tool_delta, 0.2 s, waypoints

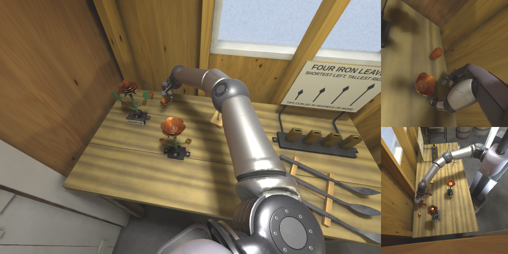R -111 549 608, 0 100 -1, -61 0 79, 20, tips 13 16 104, 13 62 105, 5 37 62, -8 34 56. Base. Head -31 53. Camera 1444, 0 80 61, 100 0 0

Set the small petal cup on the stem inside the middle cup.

R503500497500500494510t500492500i500508500m500500500r500500500 B500500500
